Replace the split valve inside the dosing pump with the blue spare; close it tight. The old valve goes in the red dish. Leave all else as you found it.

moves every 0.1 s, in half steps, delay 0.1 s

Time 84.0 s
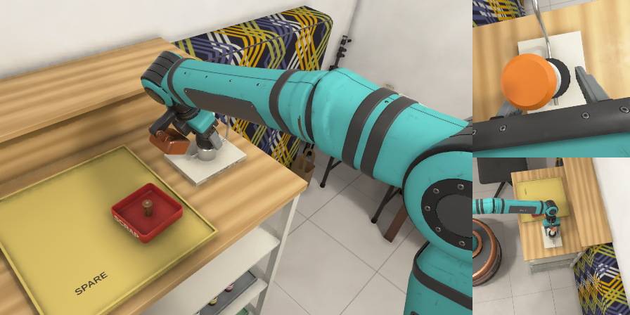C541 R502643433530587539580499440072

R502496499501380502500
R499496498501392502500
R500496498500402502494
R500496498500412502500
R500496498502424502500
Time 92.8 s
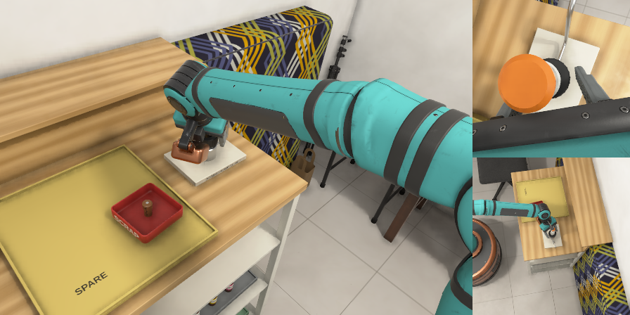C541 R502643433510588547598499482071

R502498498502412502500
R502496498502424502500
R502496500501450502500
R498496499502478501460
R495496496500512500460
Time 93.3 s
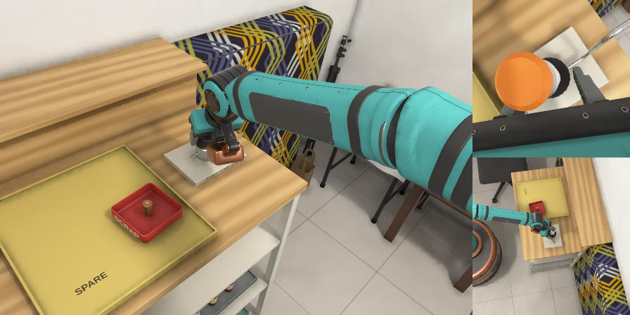C541 R502643433481587545591500540065

R495498496500542500460
R493498497500566500490
R493498497500582500490
R494498500500594500490
R494498501500604500500
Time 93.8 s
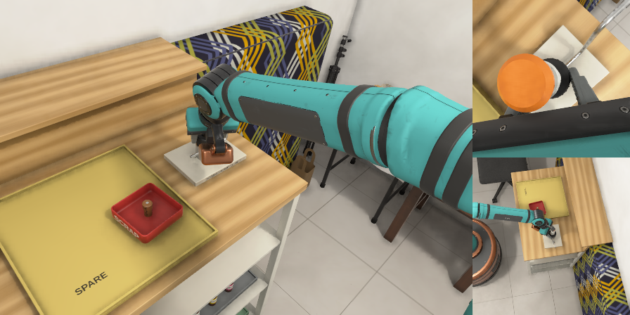C541 R502643433493587548599500515055

R494498502500612500500
R495498505500618500500
R495498506503622501500
R497498508503624501500
R499498508504626499500
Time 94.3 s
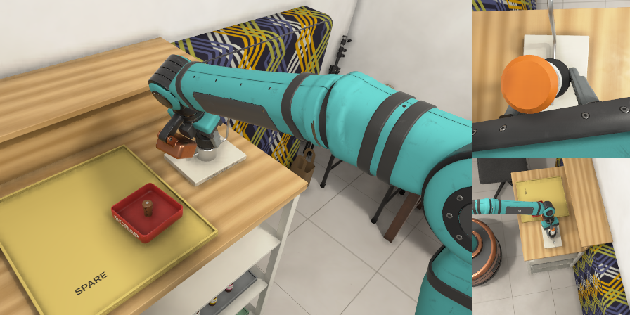C541 R502643433530588537580498440055

R500498508504626501500
R502498508504626500500
R503498508504624500500
R505498507504624499500
R506498504504624498500
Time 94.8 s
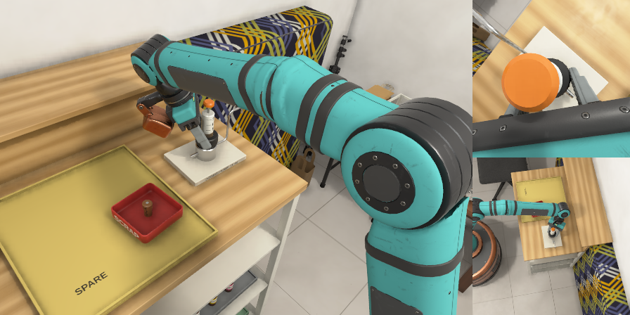C541 R502643432548588500503498400055

R505498503504618497500
R502498499503600497500
R502498499503574496500
R502498499502542496500
R501498499503512497517
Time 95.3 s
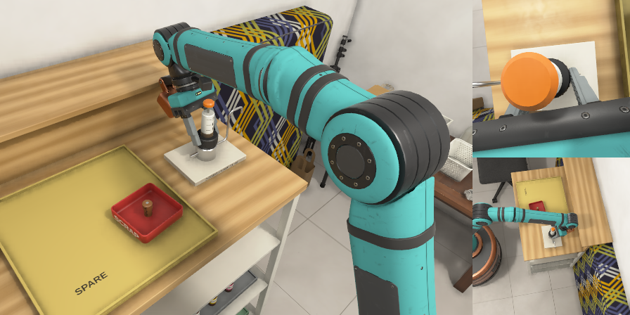C541 R502643432535587466432498426055

R501498499503476497500
R501498499503442497500
R500498497501406499500
R500496497502380499500
R503496498502364499500
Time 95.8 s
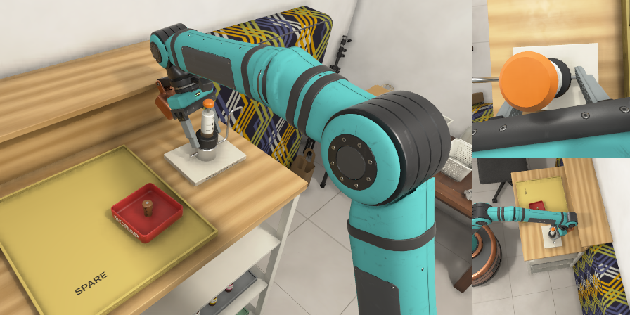C541 R502643432541587473446499416072

R502494499502356499500
R502496500502354500500
R500496500500354500500
R500496498500356500500
R501496498502358501500
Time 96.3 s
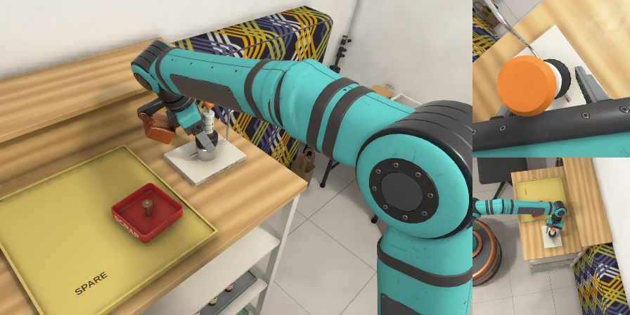C541 R503643433545587519541499409072

R500496497502360501500
R500496497501366501500
R499496498501378502500
R499496498501392502500
R500496500500402502494
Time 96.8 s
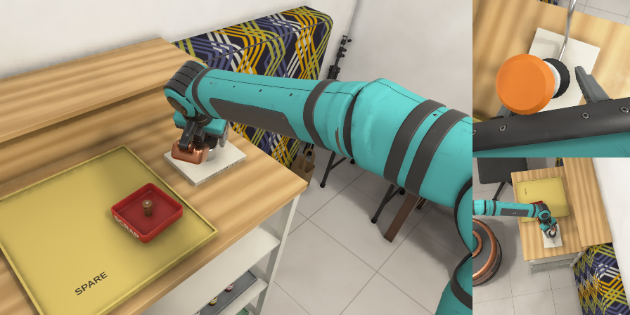C541 R502643432510588547598499482072

R500496498502412502500
R500496498502424502500
R502496499501450502500
R501496498502474501500
hold
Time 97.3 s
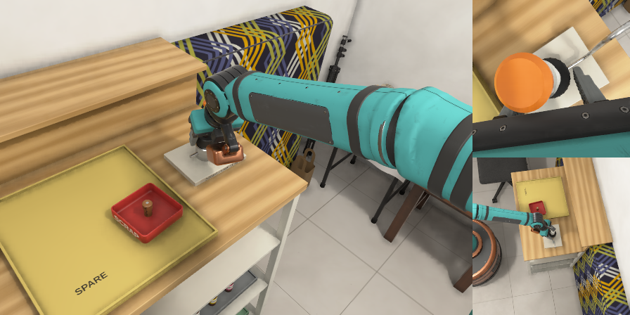C541 R502643433480587545591500541066

hold
hold
hold
hold
R499498497500518500460
R495498496500536500460
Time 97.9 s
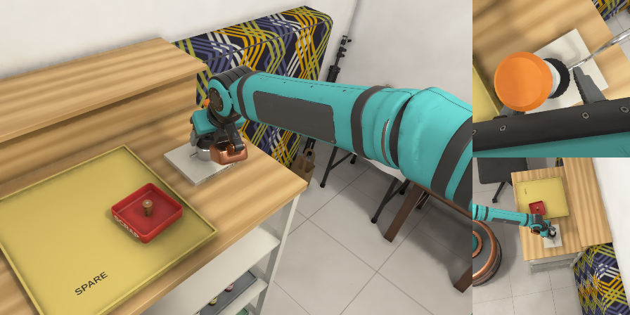C541 R502643433479587544590500544064

R495498497500560500460
R494498498500576500490
R494498500500590500490
R496498501500600500490
R496498502500606500500
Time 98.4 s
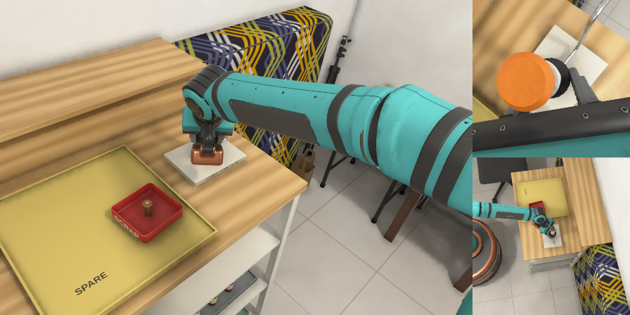C541 R502643433501587549600499498054

R496498504500610502500
R497498505500610502500
R498498505501610502500
R499498506503610501500
R500498506503610500500
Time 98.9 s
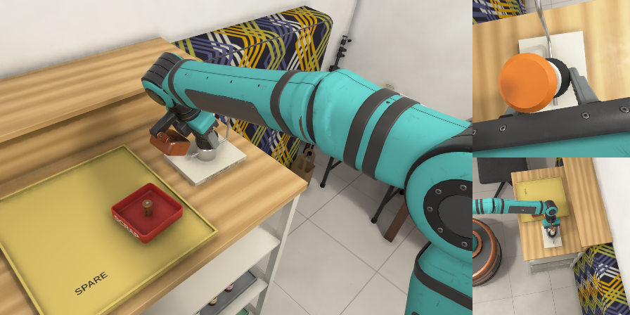C541 R502643432535588533570499428054

R500498503503598500500
R502498501503580499500
R502498501503562499500
R502498501502548499500
R502498500502542500500
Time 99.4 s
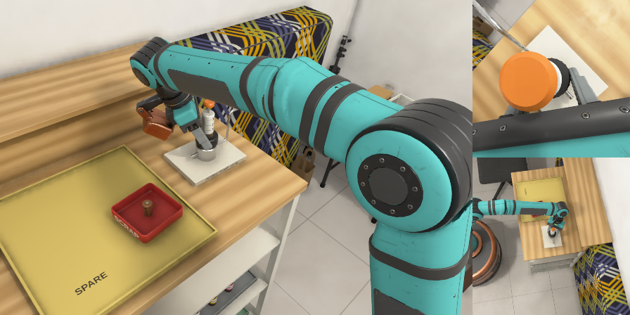C541 R502643432548587506515499401054

R502498500502538500500
R502498500502538500500
R502498500502536500500
R502498500502536500500
R502498500502538500500
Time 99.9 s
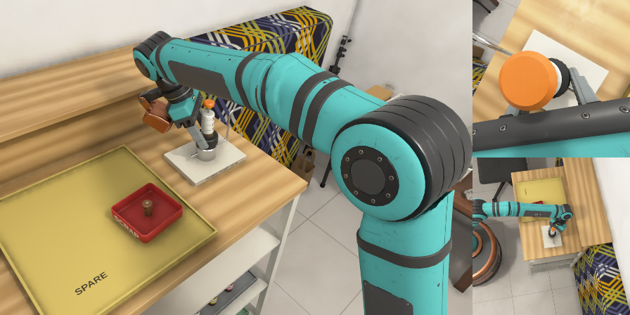C541 R502643432548587493489499401054

R502498500502540500500
R502498500502540500500
R502498500502536500500
R501496498500496500500
hold
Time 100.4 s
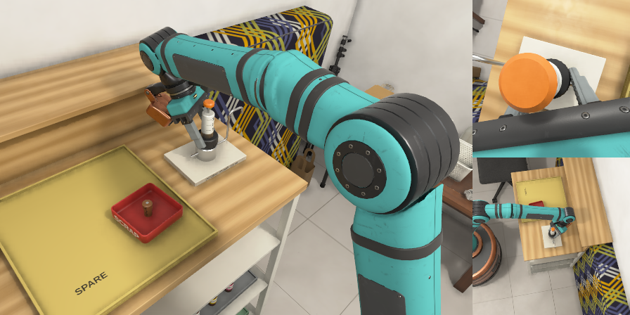C541 R503643432546587483466499406055

hold
hold
hold
R501498498500514500500
R501498498500530500500
R501498498500534500500
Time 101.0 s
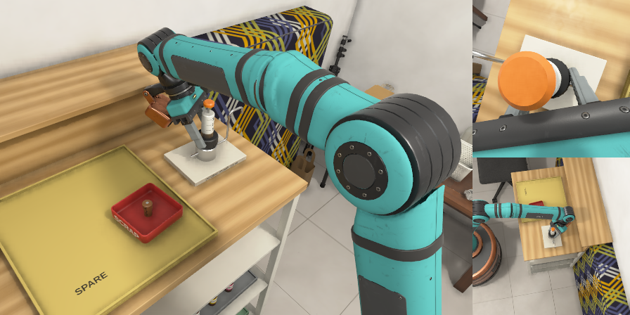C541 R502643432547587486472499404054

hold
hold
hold
hold
R499498498500516500500
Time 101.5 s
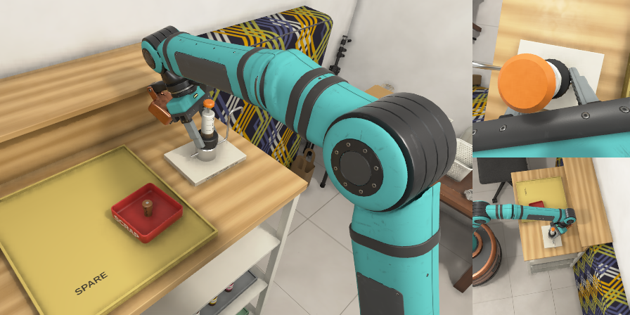C541 R503643432545587480460499409055

R499498498500526500500
R499498498500528500500
hold
hold
hold
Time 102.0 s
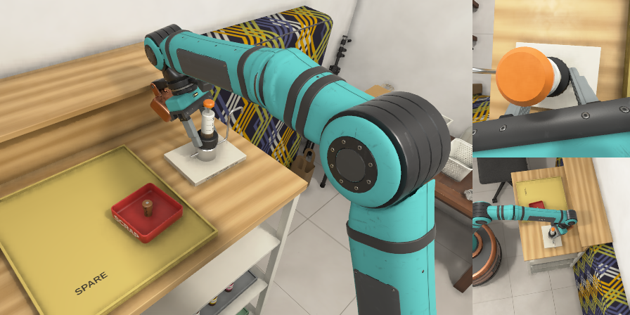C541 R502643432542587475449500414054

hold
R501496497500500500500
hold
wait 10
R501498497500500500515
hold
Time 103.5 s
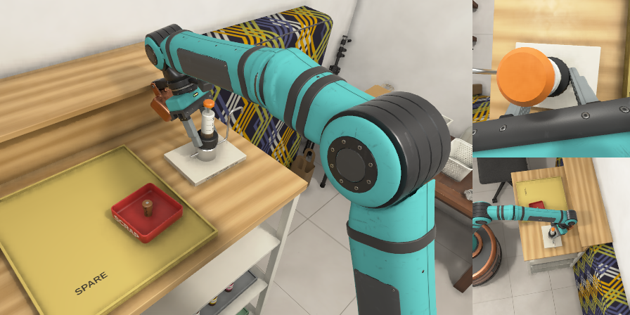C541 R502643432542587475449499414054

hold
hold
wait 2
R498480501500502500500
R495462503
R487434510501502502500
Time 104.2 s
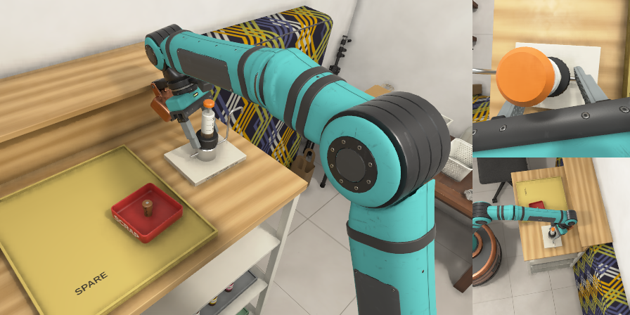C541 R502643432542587475449499414069

R482412513502500503500
R474394516503500505500
R473384517504500507522
R472386515506500510500
R476392514508500514500
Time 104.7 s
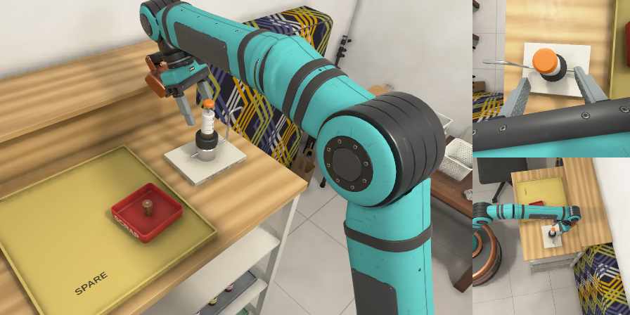C541 R498626435539589476448499414072

R481412511508500514500
R486432508509500511500
R492460502
hold
R499492498501500502500
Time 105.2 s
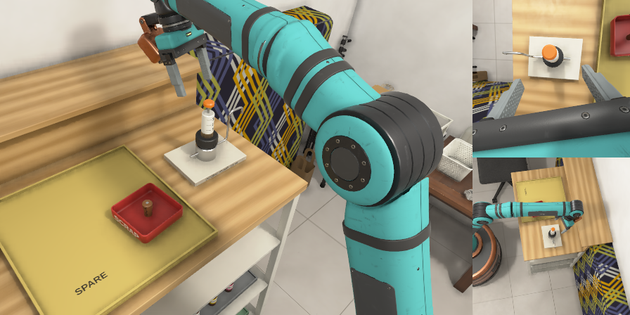C541 R494610438532593480448500414091

hold
R501496497
hold
hold
hold
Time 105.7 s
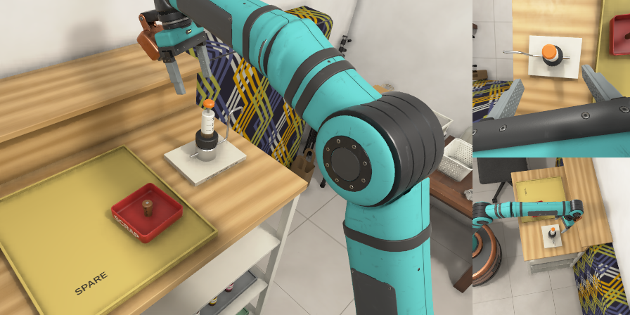C541 R494609438531593481448500414091

hold
hold
hold
hold
hold
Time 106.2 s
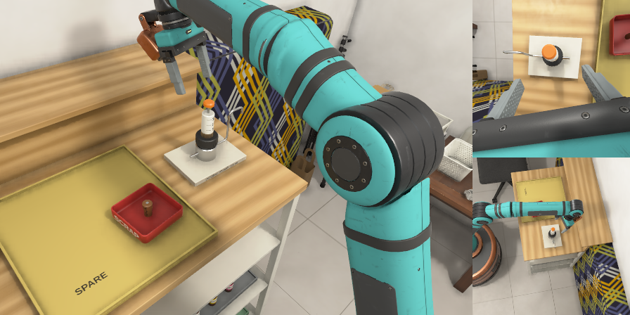C541 R494609438531593481448500414091

hold
hold
hold
hold
hold
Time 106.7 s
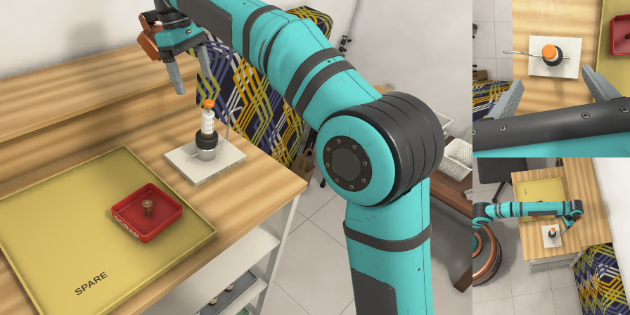C541 R494609438531593481448500414091

done
